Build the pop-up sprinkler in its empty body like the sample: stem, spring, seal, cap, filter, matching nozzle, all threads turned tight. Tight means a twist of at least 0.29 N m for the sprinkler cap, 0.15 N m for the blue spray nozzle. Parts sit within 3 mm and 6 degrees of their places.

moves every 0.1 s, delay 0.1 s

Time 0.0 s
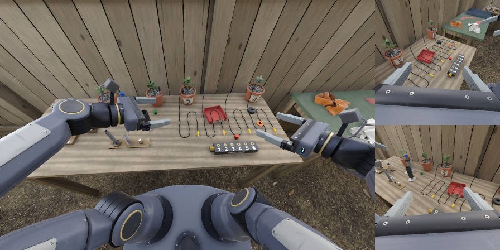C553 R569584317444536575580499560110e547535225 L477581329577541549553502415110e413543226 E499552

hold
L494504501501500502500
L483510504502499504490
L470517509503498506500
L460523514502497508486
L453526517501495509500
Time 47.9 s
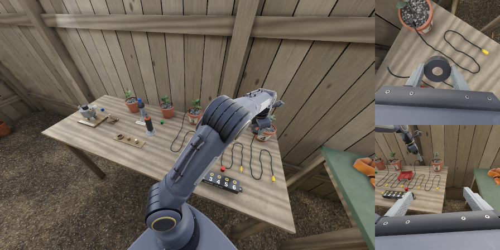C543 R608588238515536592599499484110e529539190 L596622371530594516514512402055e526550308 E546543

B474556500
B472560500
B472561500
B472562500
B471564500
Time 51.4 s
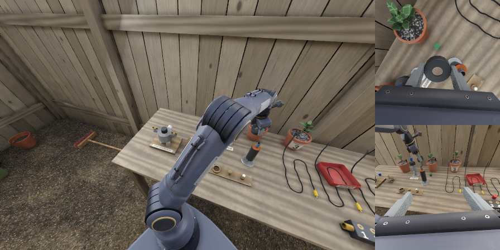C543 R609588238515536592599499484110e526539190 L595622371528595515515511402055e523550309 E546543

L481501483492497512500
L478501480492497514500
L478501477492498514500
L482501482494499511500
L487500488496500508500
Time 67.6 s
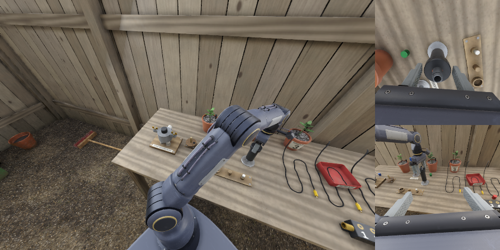C543 R608588238515536592599499484110e526539191 L594640355500600500433500426064e533558311 E546543

hold
hold
hold
hold
L499499500500504499500
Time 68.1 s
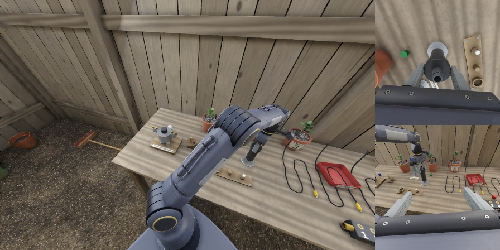C543 R608588238515536592599499484110e526539191 L594640355500600500433500426055e533559312 E546543

L499499500500522499500
L499499500500541500500
L499499500500551500500
L499499500500553499500
L499499500500554499500
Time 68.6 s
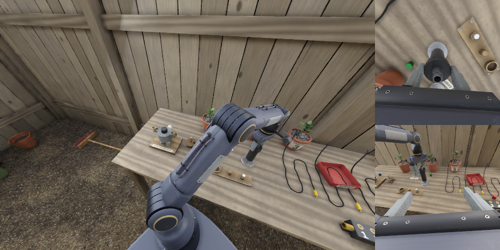C543 R608588238515536592599499484110e526539191 L594640355500600500406500466055e531558315 E546543

L499499500501552499500
L499499500501552499500
L499499500500553499500
L500499500500552499500
L500499500500552500500
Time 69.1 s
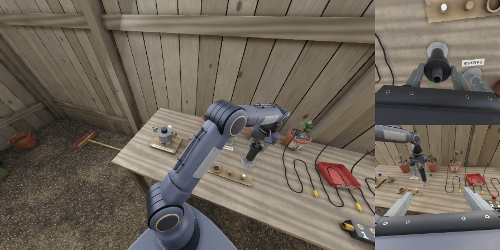C543 R608588238515536592599499484110e526539191 L594640355500600500420500560055e527559321 E546543

L500499500500553500500
L500499500500553499500
L500499499500553499500
L500499499500553499500
L500499499500553499500
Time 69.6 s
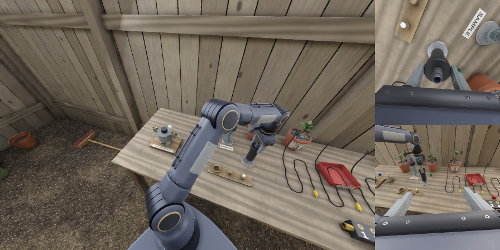C543 R609588238515536592599499484110e527539190 L594641355500600500503500600055e524561326 E546543

L500499499500553500500
L500499499500553500500
L500499499500553499500
L500499499500553499500
L500499499500553499500
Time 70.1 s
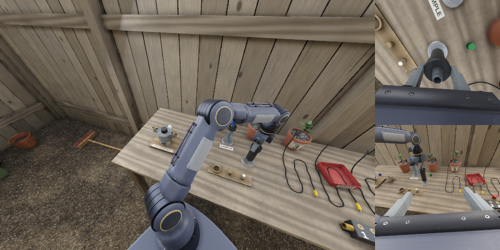C543 R608588238515536592599499484110e526539190 L594641355500600500585500553055e522563331 E546543

L500499499500553499500
L499499499500553499500
L499499499500553499500
L499499499500550499500
L499499499500539499500
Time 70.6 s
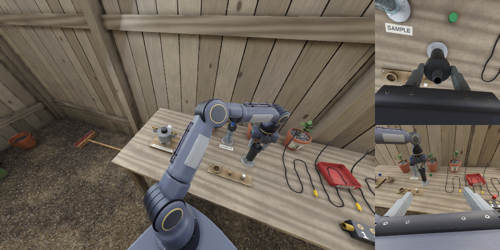C543 R608588238515536592599499484110e526539190 L594641355500600500592500461055e520566336 E546543

L499499499500525499500
L499499499500513499500
hold
hold
L499499499500501500517
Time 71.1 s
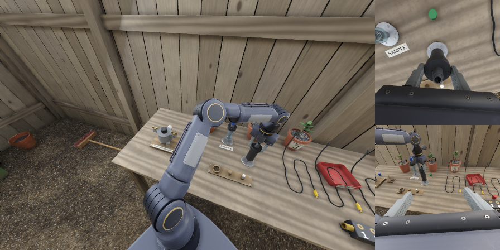C543 R608588238516536592599499484110e526539190 L594641355501600500568500427055e519567338 E546543

hold
hold
hold
hold
hold
L499497500
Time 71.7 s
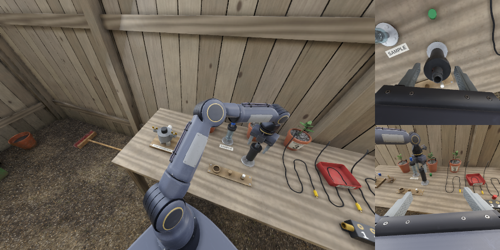C543 R608588238515536592599499484110e526539190 L594641355501600500568500427072e519567338 E546543

L499488500
L499477499
L499470499501501499500
L499468499502501498497
L499475495507503496500
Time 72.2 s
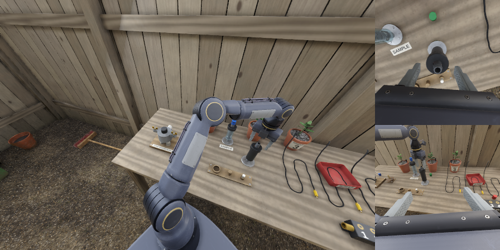C543 R608588238515536592599499484110e526539190 L594631355501600501567500426072e518565336 E546543

L497488488512506493500
L491504476514507491500
L485517467513506491485
L479525463511505491500
L475527462509505492491
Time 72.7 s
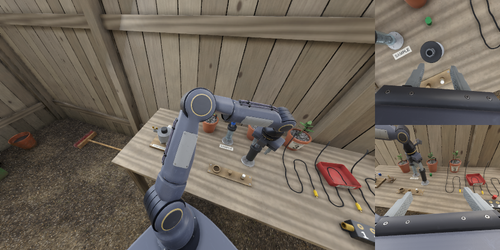C543 R608588238515536592599499484110e527539190 L590631344516596521560507421054e507554330 E546543

L471526463507504492500
L468524465505504492495
L467524470503503491500
L469525476501503491500
L480524485499502491500e493498498
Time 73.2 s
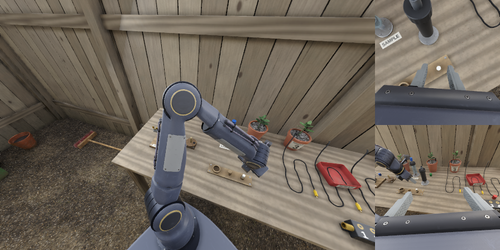C543 R609588238515536592599499484110e527539191 L573646326535589529555505417042e494543320 E546543

L493520495497501493500
L499513499
L500504500499500499500
hold
hold
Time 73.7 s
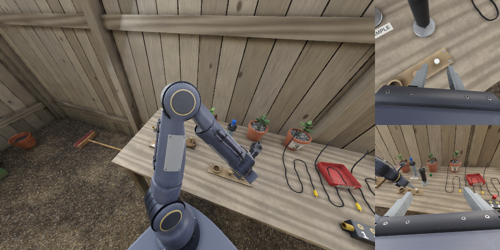C543 R609588238515536592599499484110e527539191 L572652324541587526555499416042e495544321 E546543

L503508503
L507517505
L510523507
L510523507
L508520506
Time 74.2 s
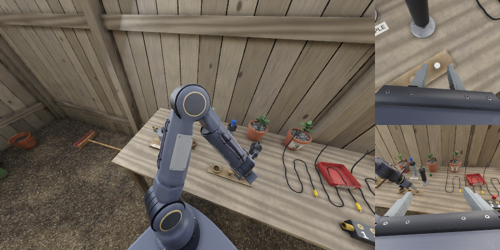C543 R609588238516536592599499484110e527539191 L575661327541588526555500416042e504549325 E546543

L506513504
L502507502
L500501500
hold
hold
L499499499500500500471
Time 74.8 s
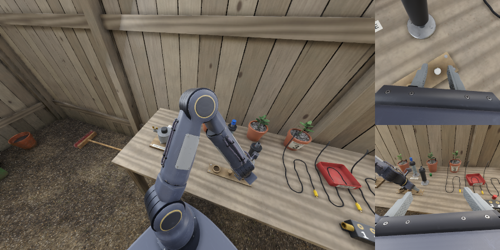C543 R609588238516536592599499484110e527539191 L577664328541587526555500416042e507551326 E546543

hold
hold
hold
hold
hold
L500498500
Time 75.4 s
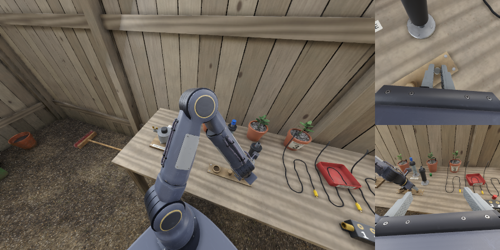C543 R609588238515536592599499484110e527539191 L577664328541588526555500416014e507551326 E546543

L500490500
L500480500501500500500
L500469503502498500500
L502462507502495500500
L506457513502493500500
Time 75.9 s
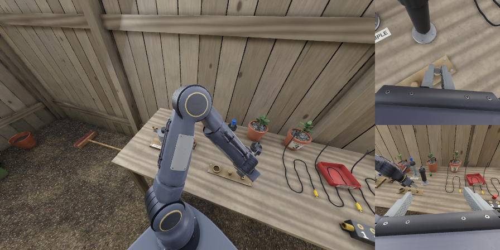C543 R609588238515536592599499484110e527539191 L578652330540587529558501418014e500546323 E546543

L510453520503493500500
L513452525502493500500
L514453527500493500500
L515454528499494499500
L515456526498494499500
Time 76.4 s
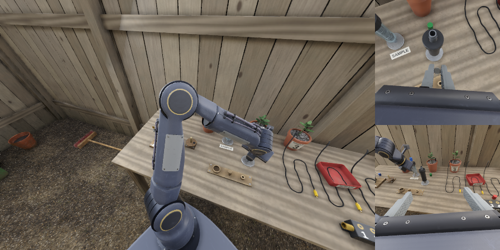C543 R609588238515536592599499484110e527539191 L584630341536586535567503426014e493544321 E546543

L511464521498495500500
L508474514498497500500
L504486507
hold
L499499499500500500500
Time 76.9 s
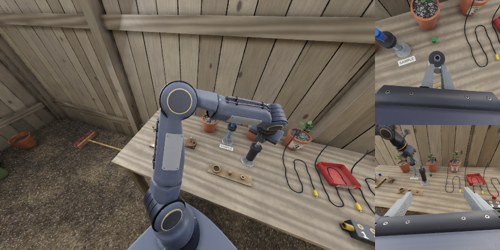C543 R609588238516536592599499484110e527539190 L589616349534587534571500430014e493545322 E546543

hold
hold
L506502507
L513504514
L515507517500499500500
L513509514
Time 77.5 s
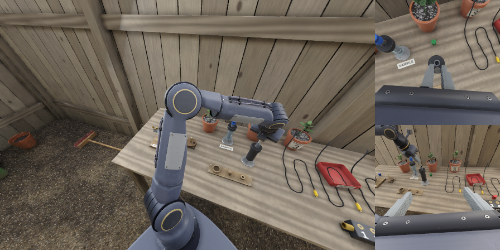C543 R609588238516536592599499484110e527539190 L593617353534588534571500430014e496546324 E546543

L507510509
L502509503
L499508500
L499508499
L499511499
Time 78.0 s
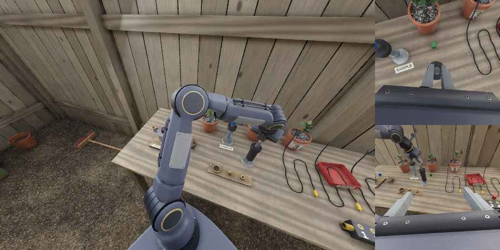C543 R609588238516536592599499484110e527539191 L596623356534588535572500430014e501549327 E546543

L499513499
L499512499
L499508500
L499504500
hold
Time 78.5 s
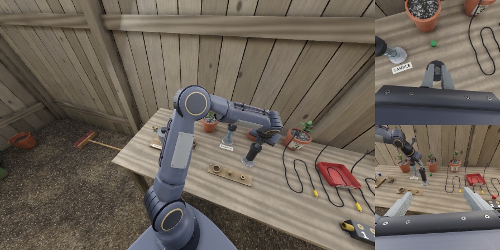C543 R609588238515536592599499484110e527539190 L596629356534588535572500430014e502550328 E546543

hold
hold
L499499499500500500517
hold
hold
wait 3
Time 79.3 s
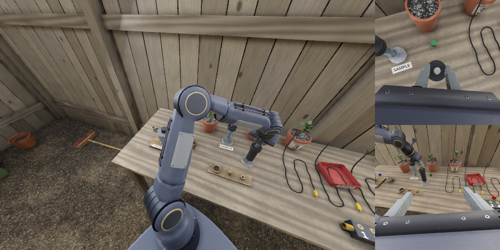C543 R609588238515536592599499484110e527539190 L596629356534588535572500430031e503550328 E546543

L497495498500499499500
L493486495499498499500
L487480496497494498500
L481481502494489497500
L473487514492485496505
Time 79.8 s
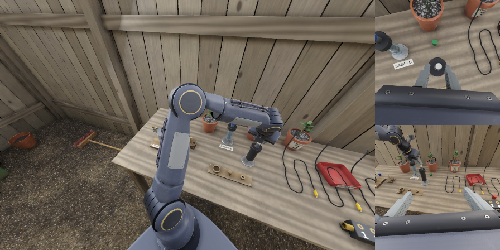C543 R609588238515536592599499484110e527539191 L592623355534588534576496435031e499548326 E546543

L463495525491484496500
L457502532492486498507
L455507533493488499500
L456509532494490499505
L454510532494490499500
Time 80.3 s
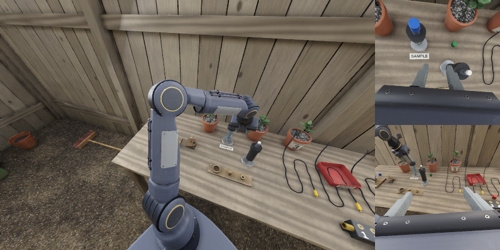C543 R609588238515536592599499484110e527539190 L572623369530591529589484458040e486546326 E546543

L455510530495491500500
L453511530495492501500
L453511529495493501504
L452511529495492500500
L452512528496492501500
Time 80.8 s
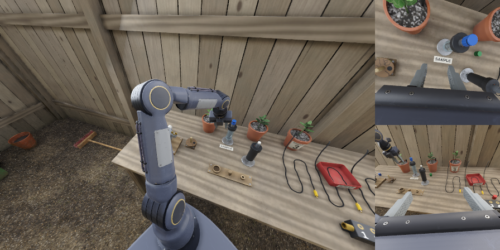C543 R609588238515536592599499484110e527539190 L545630387525594524595481475044e474547327 E546543

L453512527496493501500
L452512527496494501503
L451512526496493501500
L451512525496493502500
L452512524496493502500
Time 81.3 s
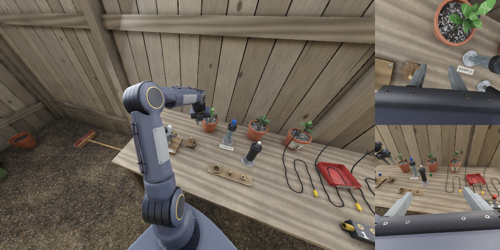C543 R609588238515536592599499484110e527539190 L523636400521596520597481488047e469549329 E546543

L451513524495493502503
L451513523495493502500
L451514522496493503500
L451514522496493503500
L451514521495492503500
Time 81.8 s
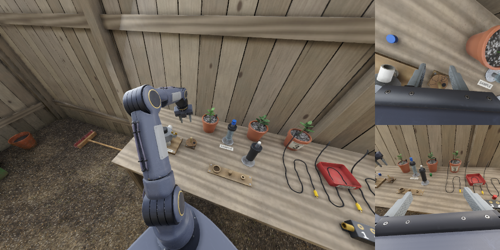C543 R609588238515536592599499484110e527539190 L497643413515598514599485502050e465555336 E546543

L449516521495491504500
L451518519495490505500
L453521517494489506500
L463520513493489506500
L478516507494491506500
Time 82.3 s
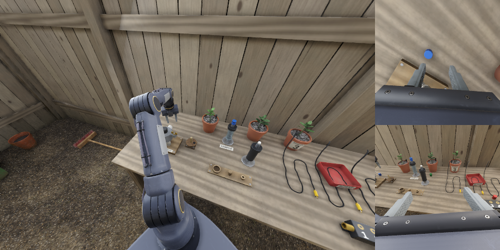C543 R609587238515536592599499484110e527539190 L469655425504600503597495523050e462570349 E546543

L491509502497494504500
L498503499
L500499498500500501500
hold
hold
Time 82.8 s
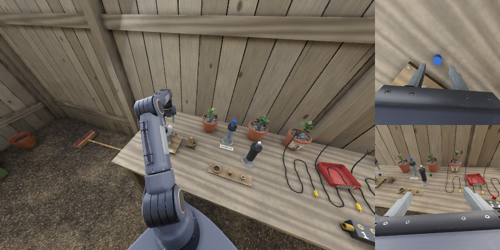C543 R609588238516536592599499484110e527539190 L467657425500600500596500528050e463573351 E546543

L500509499
L500519498
L500527498
L500527499
L500522499
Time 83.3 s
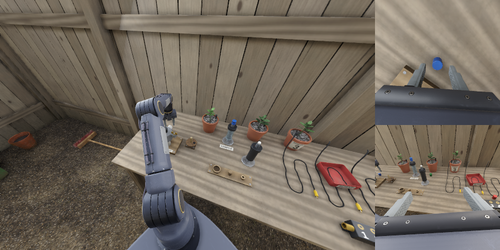C543 R609587238516536592599499484110e527539190 L467666425500600500596500528050e463576353 E546543

L500514499
L500507498
hold
hold
hold
hold
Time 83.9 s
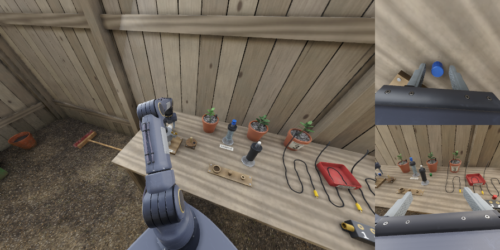C543 R609588238516536592599499484110e527539190 L467672425500600500596500528050e463579354 E546543

hold
hold
L501498499
hold
hold
hold
L500499499500500500464
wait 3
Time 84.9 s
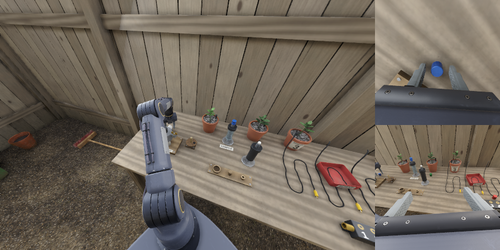C543 R609588238516536592599499484110e527539190 L467672425500600500596500528046e463579354 E546543

hold
hold
L500494498501496500500
L501486498501490499500
L507477498502479496500
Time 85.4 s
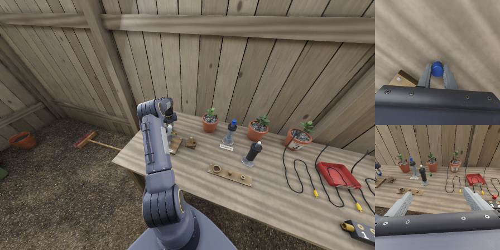C543 R609587238516536592599499484110e527539190 L467671425500600500595500530024e463579354 E546543

L517469497502466494500
L528464494502459493500
L537461491501456493500
L543463488499458493500
L546466485498461494500
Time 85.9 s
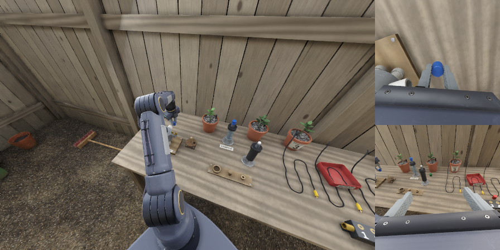C543 R609588238516536592599499484110e527539190 L480654422509599507555490583024e468564345 E546543

L547469483498463494500
L547472482498466495500
L547474481497468495500
L549476480496468495500
L549478478496469495500
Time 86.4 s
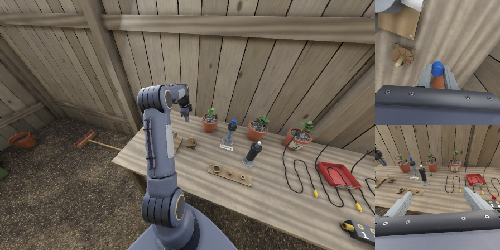C543 R609588238516536592599499484110e527539190 L503640414513599510500490600024e475555338 E546543

L548481476496470496500
L547482475496470497500
L548483473495470497500
L548485471495469497500
L546488471495470497500
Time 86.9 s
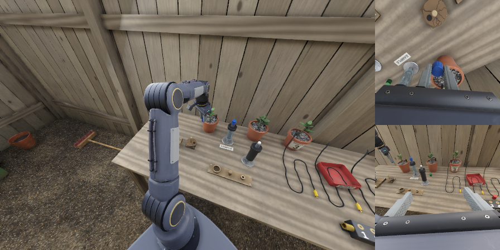C543 R609588238516536592599499484110e527539190 L529630402514598510446499584024e484549330 E546543

L547489469495469498500
L545491469494469498500
L546492467494468499500
L544493467494468499500
L544494465495467500500
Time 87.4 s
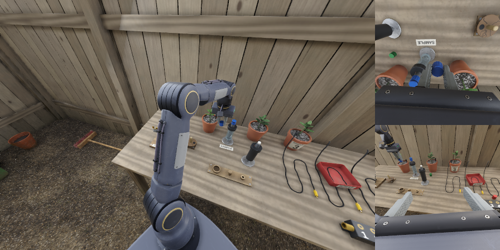C543 R609588238516536592599499484110e527539190 L556624384511599508407508535024e499546323 E546543

L543494465494465501500
L543493464494463502500
L543493465494461503500
L537492470495464504500
L527492478496472504500
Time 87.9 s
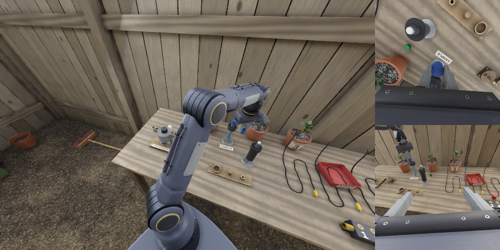C543 R609588238516536592599499484110e526539191 L579621365504600503405504469024e517550317 E546543

L517493487497481502500
L506497495
L500499499500498500500
hold
hold
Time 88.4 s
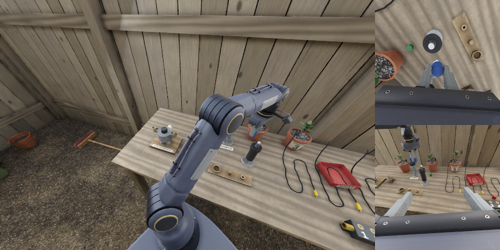C543 R608588238516536592599499484110e526539190 L586619361500600500414500448024e522552315 E546543

L508502493
L517504488
L521508485
L518510488
L510510493
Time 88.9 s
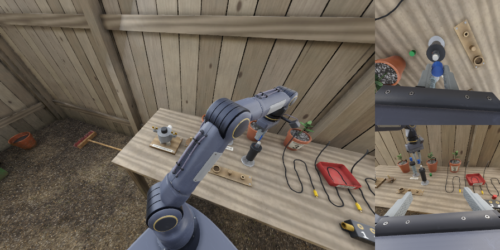C543 R608588238516536592599499484110e526539191 L592622356500600500414500448024e526554314 E546543

L503509497
L499509499
L499510500
L499510500
L499509500
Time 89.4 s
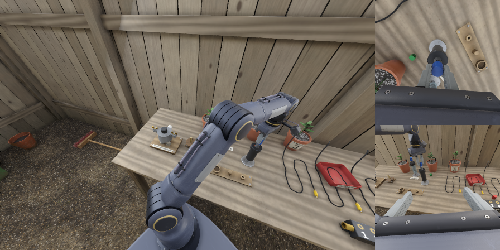C543 R608588238516536592599499484110e526539191 L595627355500600500414500448024e529556314 E546543

hold
L499502500
hold
hold
L499502500500522500500
L499502500500544500500
